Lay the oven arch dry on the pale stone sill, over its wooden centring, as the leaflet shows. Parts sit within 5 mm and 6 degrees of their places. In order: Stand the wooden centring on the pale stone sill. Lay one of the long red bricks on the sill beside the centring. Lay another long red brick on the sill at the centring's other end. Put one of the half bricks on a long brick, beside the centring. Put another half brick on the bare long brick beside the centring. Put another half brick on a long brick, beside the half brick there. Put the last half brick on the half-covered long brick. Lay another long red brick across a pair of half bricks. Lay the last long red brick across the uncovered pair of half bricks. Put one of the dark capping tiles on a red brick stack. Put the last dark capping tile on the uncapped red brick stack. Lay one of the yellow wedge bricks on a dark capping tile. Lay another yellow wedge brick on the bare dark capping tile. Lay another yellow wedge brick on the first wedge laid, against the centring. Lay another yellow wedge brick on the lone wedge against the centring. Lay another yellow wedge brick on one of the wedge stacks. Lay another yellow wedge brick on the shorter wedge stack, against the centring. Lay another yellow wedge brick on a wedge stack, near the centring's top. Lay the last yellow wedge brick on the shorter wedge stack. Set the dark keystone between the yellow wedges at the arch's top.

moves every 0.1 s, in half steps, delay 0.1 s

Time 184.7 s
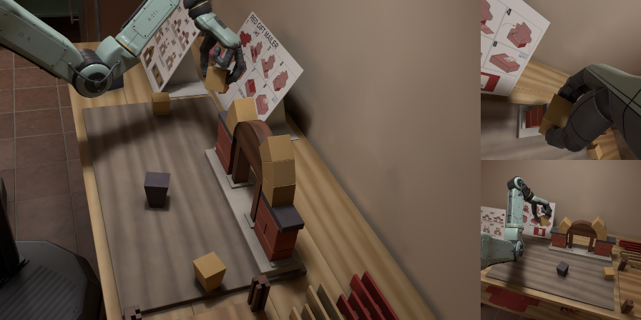C540 R509664532494597475598500479048t520521648i531589650m509589650r487551568e425661512

R536444426484468501500
R536444426484468501500
R536444426484466498500
R536448426484466498500
R536458426484468498500
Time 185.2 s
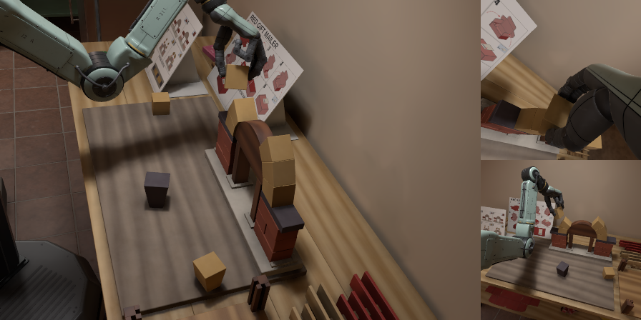C540 R519648511504592461599500511048t520521648i531589650m509589650r487551568e434658503

R533476428485470496500
R526516441487474496500
R516550459492482497500
R509552480497490497500
R501540496
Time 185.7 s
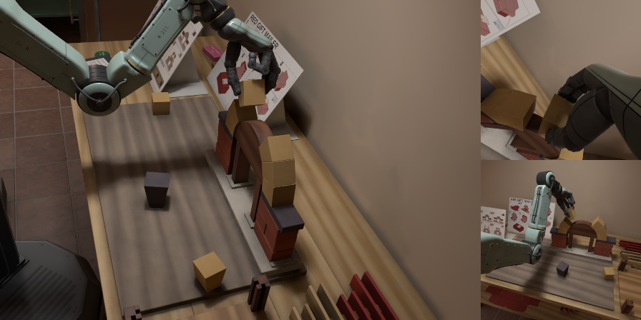C540 R527651495516587453594501534048t520521648i531589650m509589650r487551568e436661492

R499520501
hold
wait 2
R500498500
R500500500
R499510501499500501500
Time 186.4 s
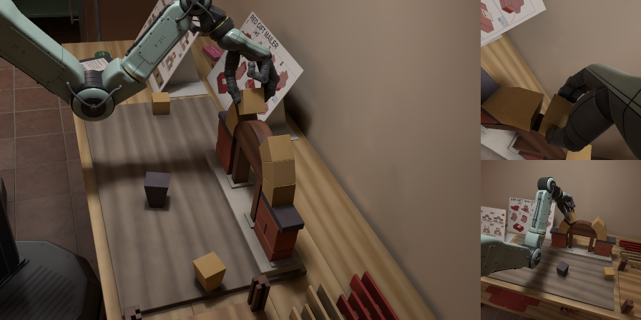C540 R528655495517587453594500534048t520521648i531589650m509589650r487551568e432664490

R499520501
R499522501
R499518501
R499510501
hold
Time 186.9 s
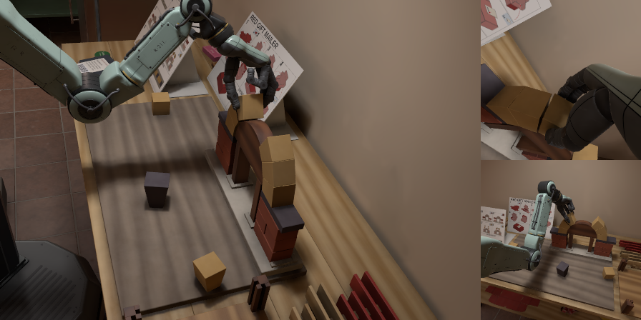C540 R528660495517587453594501534048t520521648i531589650m509589650r487551568e430666490

hold
R499500499t501522496i499489498m499488497r500501500
Rt500507499i500496499m500496499
R500500500t500499500i500501500m500501500r500499500
R500502500r500499500
Ri500501500m500501500
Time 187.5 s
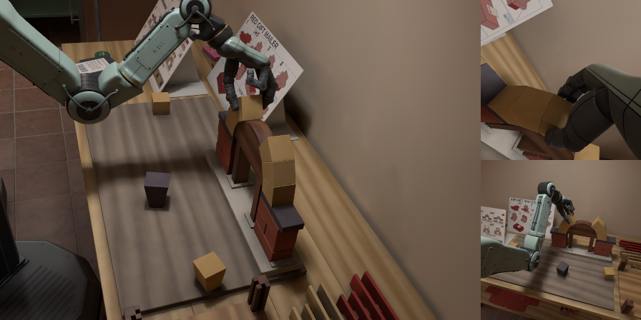C540 R527660495517587453594501534052t520519649i531590650m509590650r487551568e430666490

R500500500t500501500i500501500m500501500
Rt500498500i500503500m500503500
Rt500494500i500507500m500508500r500499503
Rt499490500i500509500m500510500r500499506
Rt499494500i500507500r500498508
Rr500499507
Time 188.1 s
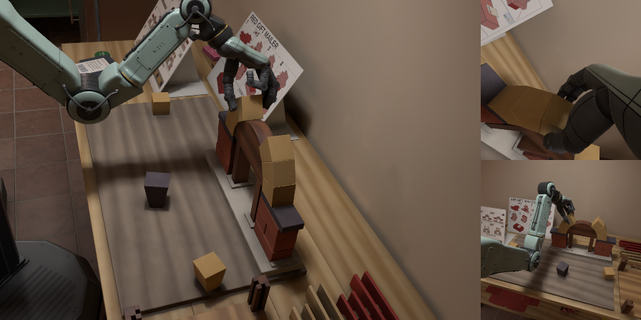C540 R527661495517587453594501534068t520511649i531599650m509599650r487549572e430666490

Rr500499506
hold
Rr500500502
hold
hold
R496482510
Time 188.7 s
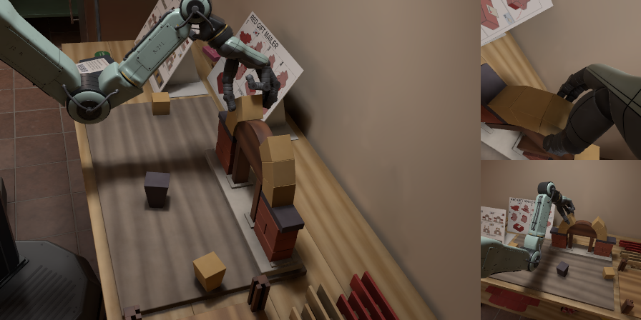C540 R527661495517587453594501534071t519510649i531601650m509601650r487548580e430666490

R491464523
R481450541503500500500
R468448556504500501500i500502500m499501499
R455468569510502504500
R444500577515504507500m500501500
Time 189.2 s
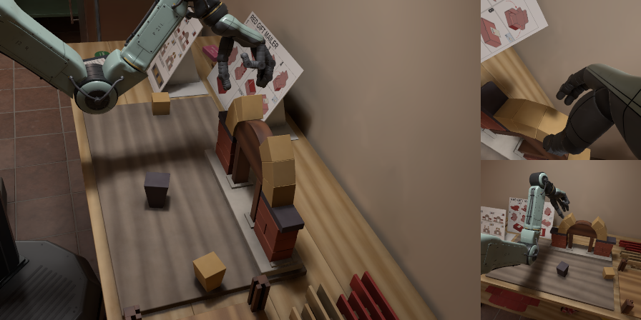C540 R522650506516588455594500534072t519510649i531602650m508602650r487548580e433662496

R440524576518504507500
R440538570518504507500
R441548566518502507500
R443552564520502506500
R441554563521504507500
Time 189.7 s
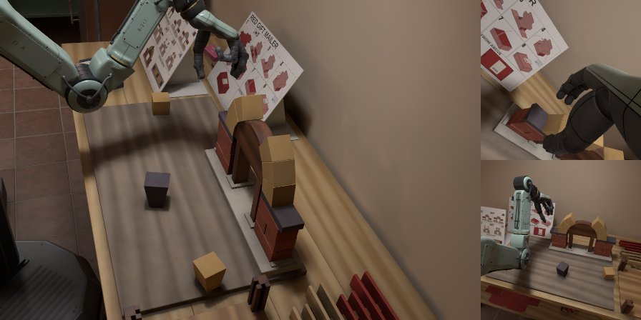C540 R505659526510595471595500532073t519510649i531602650m508603650r487548580e424667502

R440552564521504507500
R441554563520504506500
R441554563520502506500
R441554563520502506500
R443554564520504506500
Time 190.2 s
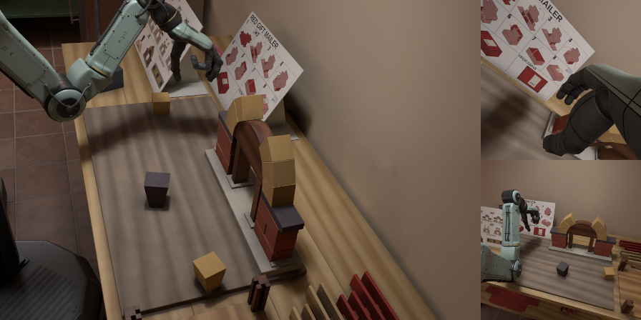C540 R488674545504599489596500529073t519510649i531602650m508603650r487548580e410675501

R443554564520504506500
R441554563521502507500
R440556561521502507500
R443556561520504506500
R448556556518502504500
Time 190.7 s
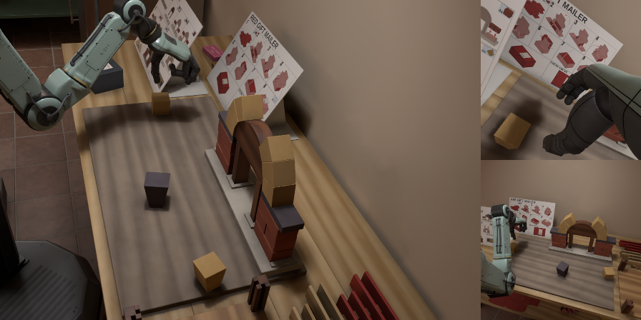C540 R472690563498600507597500525073t519510649i531602650m508602650r487548580e396681498

R457556548514502503500
R473550529510502502500
R487538513
R497520503
R500506497501500501500
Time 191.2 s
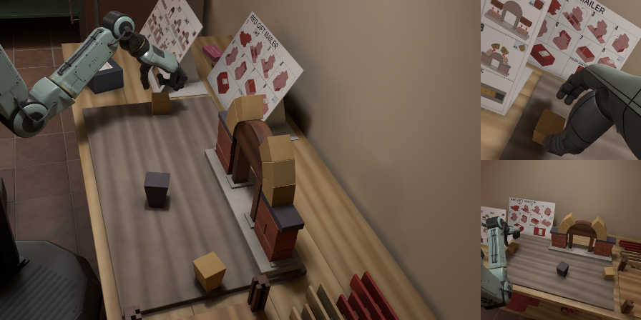C540 R463702573496599516597500524073t519510649i531602650m508602650r487548580e387684494

hold
R500498500
hold
hold
R500518500
R500536500
